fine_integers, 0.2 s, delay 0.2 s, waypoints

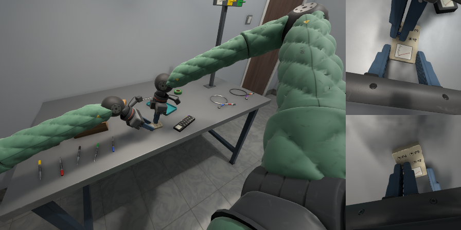R 636 -310 29, 9 24 -97, -95 30 -1, 4. L 630 -271 18, -12 -66 -74, -98 17 1, 44. Camera 132 -56 462, 66 -48 -58, -59 -81 0
63619,-31016,2857,-17221,23550,2164,379,62963,-27139,1794,16101,-19132,6153,4396

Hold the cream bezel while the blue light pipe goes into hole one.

63608,-31017,2789,-17224,23480,2303,1279,62933,-27112,1742,16122,-19240,6075,3520
